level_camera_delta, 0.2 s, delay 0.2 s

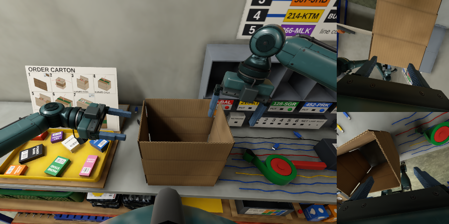R 182 342 334, -14 98 -12, 98 11 -19, 110. L -137 394 348, 98 21 -1, 1 0 100, 84. Base. Head 0 44. Camera 654, 0 70 72, 100 0 0

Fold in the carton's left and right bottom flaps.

R464489494515481485500 L500500500 B500500500
